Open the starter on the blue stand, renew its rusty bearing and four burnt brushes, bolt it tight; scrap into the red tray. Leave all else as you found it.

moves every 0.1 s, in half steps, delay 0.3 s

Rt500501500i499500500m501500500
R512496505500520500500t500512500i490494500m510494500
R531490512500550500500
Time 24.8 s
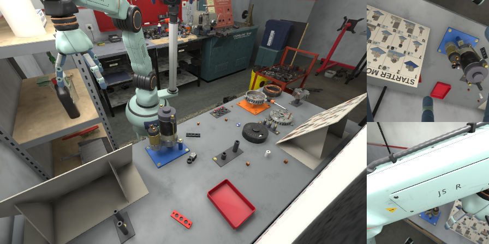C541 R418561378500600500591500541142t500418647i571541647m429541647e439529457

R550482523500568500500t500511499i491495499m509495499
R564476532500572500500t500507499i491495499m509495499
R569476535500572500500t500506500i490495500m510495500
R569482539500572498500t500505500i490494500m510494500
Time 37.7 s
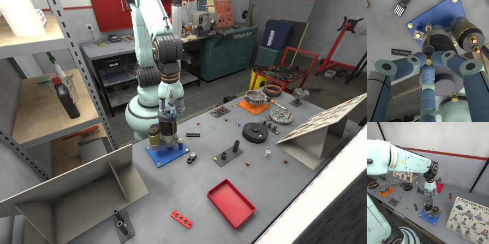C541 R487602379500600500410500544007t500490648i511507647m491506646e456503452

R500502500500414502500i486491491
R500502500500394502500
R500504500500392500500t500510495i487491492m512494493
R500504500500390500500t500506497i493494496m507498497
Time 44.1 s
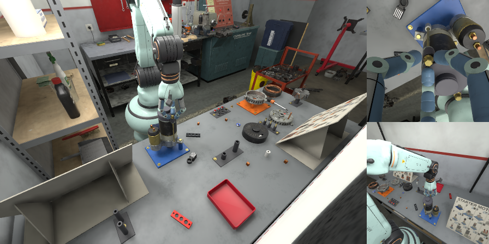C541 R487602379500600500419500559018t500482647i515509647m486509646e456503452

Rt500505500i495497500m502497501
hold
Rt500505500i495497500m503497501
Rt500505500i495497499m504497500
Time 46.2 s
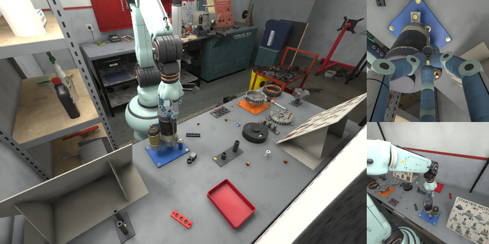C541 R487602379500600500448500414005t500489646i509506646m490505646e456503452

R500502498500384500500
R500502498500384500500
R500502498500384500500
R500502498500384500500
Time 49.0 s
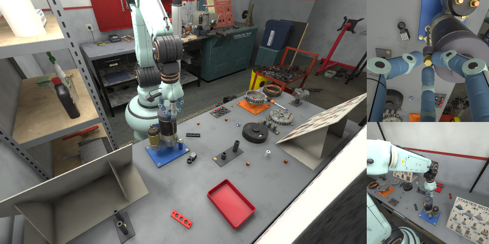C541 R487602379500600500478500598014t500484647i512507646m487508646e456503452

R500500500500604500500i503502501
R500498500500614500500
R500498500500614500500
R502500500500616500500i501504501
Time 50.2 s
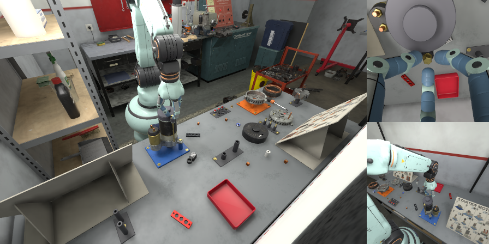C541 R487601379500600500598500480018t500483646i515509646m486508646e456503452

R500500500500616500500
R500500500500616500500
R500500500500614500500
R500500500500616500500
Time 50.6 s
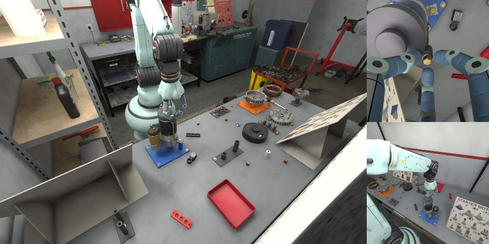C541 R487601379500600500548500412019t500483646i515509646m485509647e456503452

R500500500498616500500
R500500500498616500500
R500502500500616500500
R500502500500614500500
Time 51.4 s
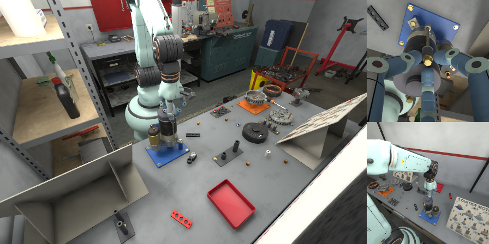C541 R487601379500600500405500468019t500483646i515509646m485508647e456503452

Rm497501500
hold
hold
Rt500505500i496498500m502498501
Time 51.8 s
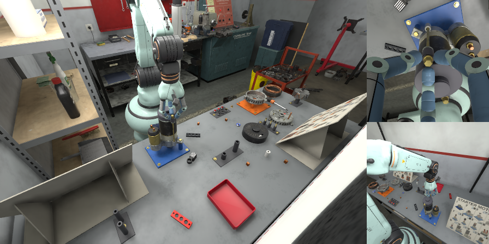C541 R487602379500600500405500530018t500483646i515509646m487508646e456503452

hold
Rt500505500i496498500m503498500
R500502500t500505500i496498500m504497500
Rt500505500i496498500m504498500
Rt500499500i496498500m504498500
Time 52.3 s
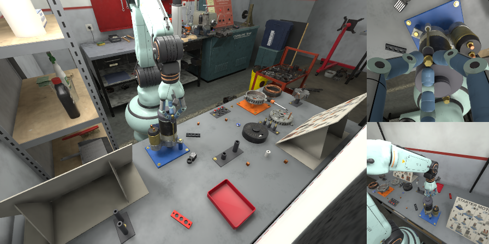C541 R487602379500600500405500530014t500486647i513507647m486508647e456503452

Rt500502499i497498499m502499499
Rt500506496i493496495m506497496
Rt500510495i489494493m509495494
Ri489494493m510494494
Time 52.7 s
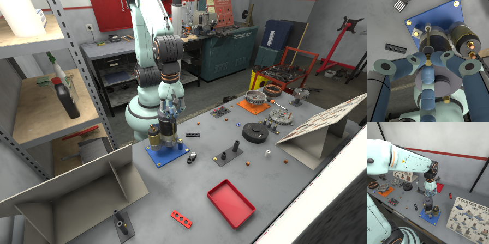C541 R487601379500600500405500530008t500488647i511506648m489506647e456503452

R500500500498474500500i490494494
R500500500500428500500
R500500500500394500500
R500500500500386500500m510495495
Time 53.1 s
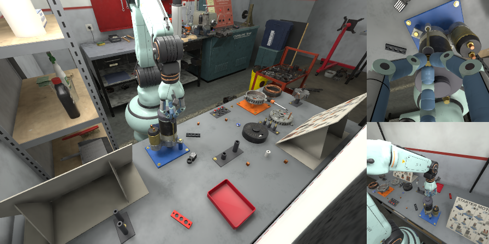C541 R487602379500600500404500528006t500490646i509506646m490506646e456503452

R500500500500386500500
R500500500500384500500
R499500498500384500500
R499500498500386500500
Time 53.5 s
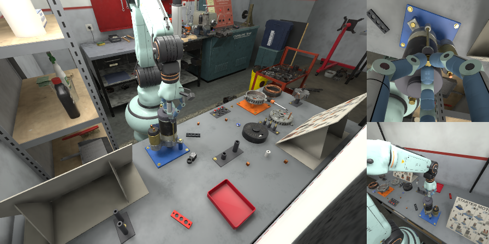C541 R487602379500600500412500453006t500490646i509506646m490505646e456503452

R500500498500384500500
R500500498500384500500
R500502498500384500500
R500502498500386500500
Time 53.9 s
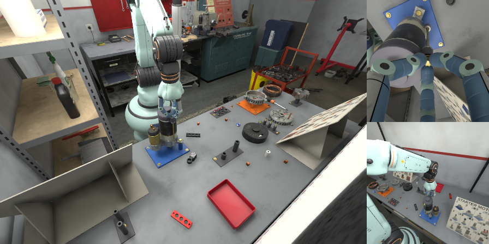C541 R487602379500600500479500402006t500490646i509505646m490505646e456503452

R500502498500384500500
R500502498500384500500
R500502498500386500500
R500502498500386500500i491493494
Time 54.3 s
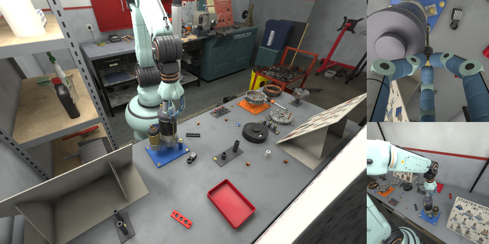C541 R487602379500600500562500421006t500490646i509505646m490505646e456503452

R500502498500386500500
R502502499500384500500
R502500499498386500500
R502500499498386500500
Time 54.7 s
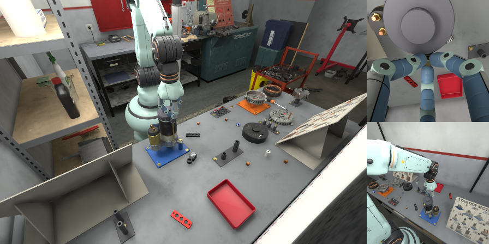C541 R487602379500600500600500497006t500490646i510505646m490505646e456503452

R502502499500384500500
R502502499500386500500
R500500500500384500500
R500500500500384500500
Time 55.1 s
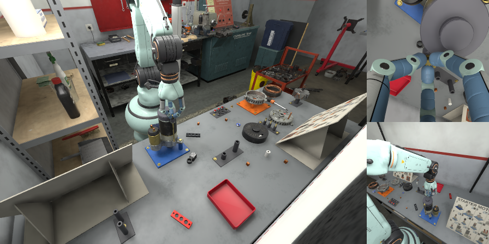C541 R487602379500600500567500574006t500489646i510505646m490505646e456503452

R502502500500412500500
R500502500498458500500
hold
hold
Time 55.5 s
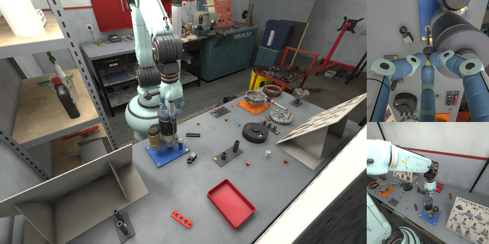C541 R487602379500600500488500599006t500490646i510505646m490506646e456503452

Rt500506497i493495496m507496496
Rt500502499i497498499m502499499
Rt500499500i501501500m499501500
Rt500497500i503502500m497502500
Rt500495500i504502500m496502500
hold
Ri503502500m499501500
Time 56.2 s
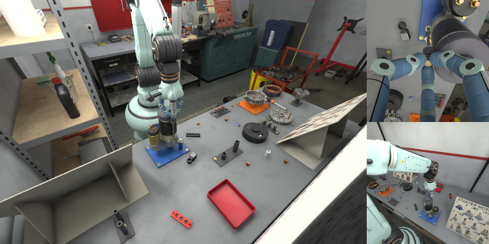C541 R487602379500600500478501598007t500489646i511505646m489506646e456503453

Ri503502501
R500500500500508500500
R500498500500548500500i503501501
R500498500500590500500
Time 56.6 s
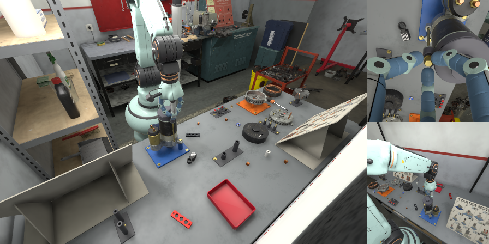C541 R487602379500600500478501598015t500484646i513507646m486508646e456503452

R500498500500612500500i501500500
R500498500500616500500t500499500i499500500m499500500
R502500500500614500500
R502500500500616500500i500503501
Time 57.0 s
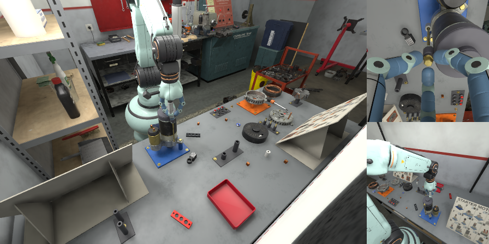C541 R487602379500600500513500599017t500484646i516508646m486508646e456503453

R500498500500614498500i500501500
R500500500500616498500
R500500500500616500500
R500500500500614500500
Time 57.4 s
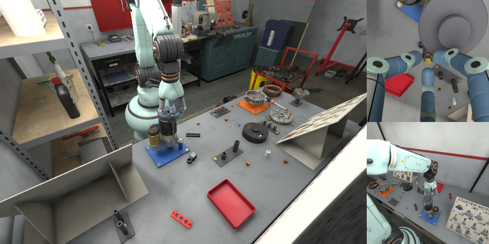C541 R487601379500600500584501554017t500483646i515508646m486508646e456503452

R500500500500616500500
R500500500500616500500
R500500498500616500500
R500500500500614498500
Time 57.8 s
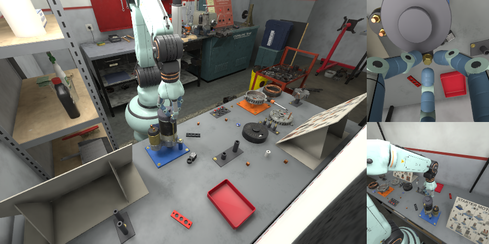C541 R487601379500600500595500470018t500483646i515508646m486508646e456503453

R500500500500614498500
R500500500500616500500
R500500500500616500500
R500500500500614500500
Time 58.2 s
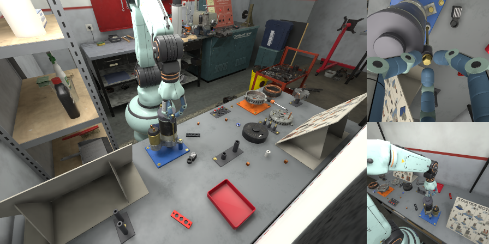C541 R487601379500600500538500408018t500483646i515508646m486508646e456503452

R500500500500616500500
R500500500500616500500
R500502500500616500500
R500502500500614500500
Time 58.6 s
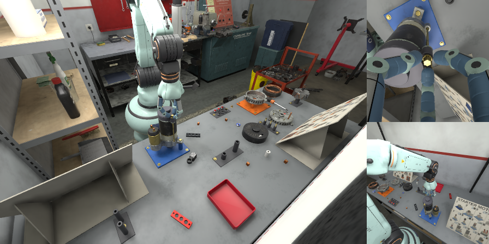C541 R487601379500600500454500411018t500483646i515508646m486508646e456503452

R500502500500614500500
R500502500500606500500
R500502500500568500500m498501501
R500502500498524500500
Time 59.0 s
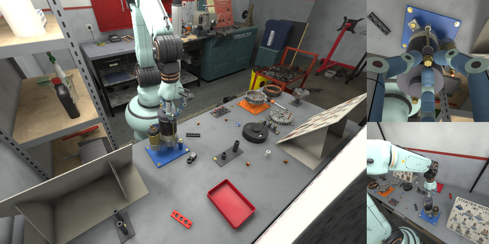C541 R487601379500600500402500479017t500483646i515508646m486508646e456503452

hold
R500500500500500500500
Rt500505500i497498500m503498500
hold
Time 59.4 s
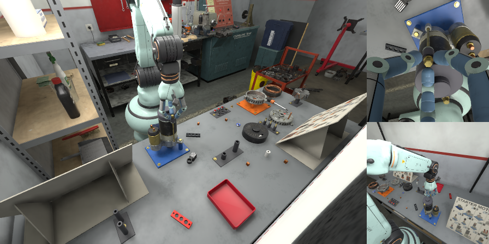C541 R487602379500600500405500530018t500483646i515508646m485509646e456503452

Ri496498500m504498500
Rt500505500i496498500m504498500
Rt500504500i496498500m504498500
Rt500503500i496498500m499500500
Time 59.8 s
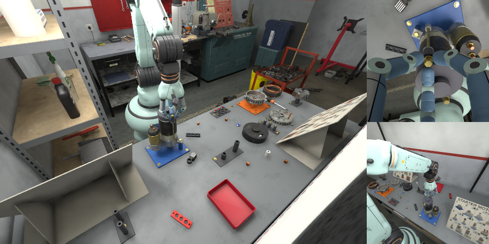C541 R487602379500600500405500530013t500486646i513507646m487508646e456503452

R500502500t500502498i497498498m503498498
Rt500505496i493496495m507495495
Rt500508495i490494493m512493493
Rt500506497i493496496m508496496
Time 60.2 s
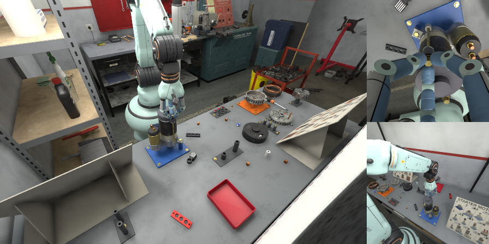C541 R487601379500600500405500530008t500489647i510506647m488507647e456503452

R500500500500492500500t500505498
R500500500500452500500
R500500500500408500500
R500500500500388500500t500506497i493495496m508496496
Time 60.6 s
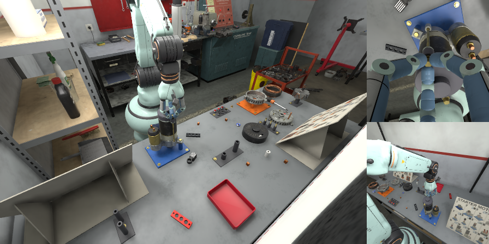C541 R487602379500600500404500529006t500490646i510506646m490506646e456503452

R500500500500386500500t500507496i492495495m509495495
R500500500500386500500t500508496i491494495m510495495
R500500500500384500500
R498500500500386500500
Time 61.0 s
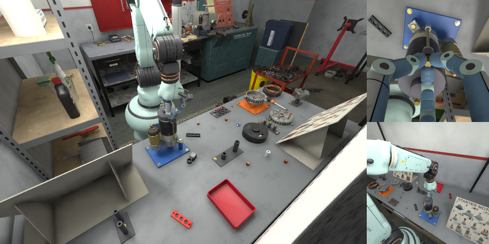C541 R487602379500600500407500463006t500490646i510506646m489506646e456503452

R499500498500384500500
R500500498500384500500
R500500498500386500500
R500500498500384500500
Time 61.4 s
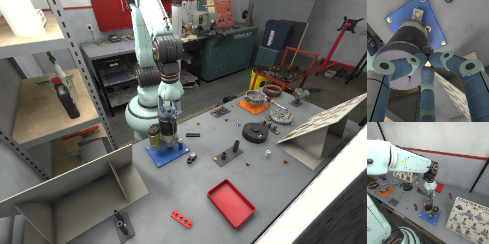C541 R487602379500600500469500405006t500490646i510505646m490505646e456503452

R500500498500384500500
R500500498500384500500
R500500498498386500500
R500500498498386500500
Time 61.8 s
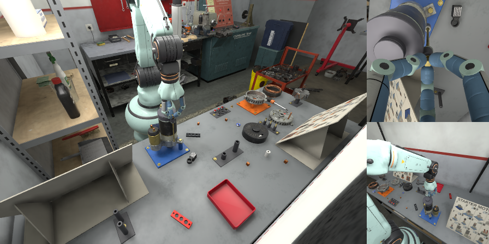C541 R487602379500600500553500415006t500489646i509505646m490505646e456503452

R500500498500384500500
R502500499500384502500
R502500499500384500500
R500500498500386500500
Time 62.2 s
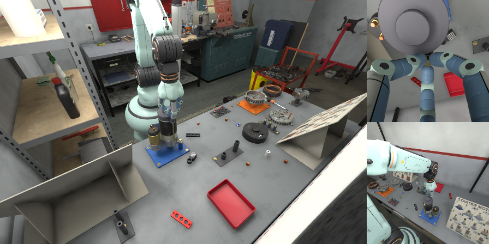C541 R487602379500600500599500485006t500489646i510505646m490505646e456503453

R502500499500386500500
R502500499500384500500
R502502499500384500500
R502500500498384500500
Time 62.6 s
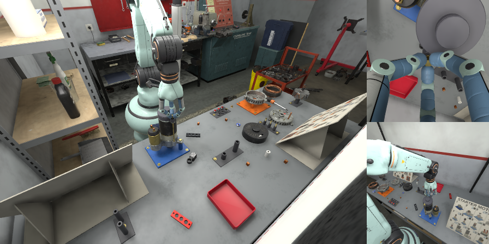C541 R487602379500600500575500566006t500490646i510505646m490505646e456503452

R502500500498394500500
R500502500500432500500
hold
hold
